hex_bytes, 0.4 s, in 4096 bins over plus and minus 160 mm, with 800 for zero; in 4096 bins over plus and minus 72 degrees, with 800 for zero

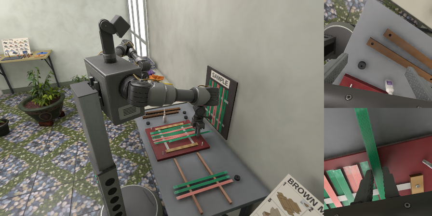R 234 857 1075, 0 100 0, 30 0 -95, 18. L -162 731 1382, 0 100 0, 82 0 57, 110. Base. Camera 908, -1 51 86, 100 3 0

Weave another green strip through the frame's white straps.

6E87F7898809849801D78800800800800800800000800800800
